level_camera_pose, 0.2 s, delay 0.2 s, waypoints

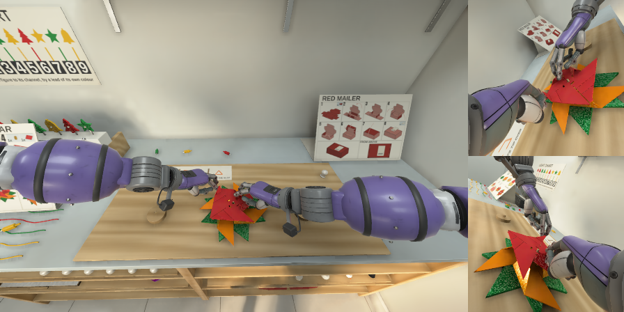R 55 467 282, -28 95 10, -64 -27 72, 15, tips 27 79 96, 27 110 123, 4 107 125, -10 41 66. L -107 452 314, 5 100 6, -74 8 -67, 12, tips 27 -78 96, 22 -103 125, 6 -106 125, -10 -40 66. Base. Head 0 41. Camera 512, 0 65 76, 100 0 0
R514617321472595510436473572015t500500500i500500500m500500500r500500500 L473613329505600506426508433012t500500500i500500500m500500500r500500500 B500500500 E500500

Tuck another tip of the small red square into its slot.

R514618320473596508436475572011i498497502m502497501 L476617325525596508431524432012i501497499m501499500 E501500
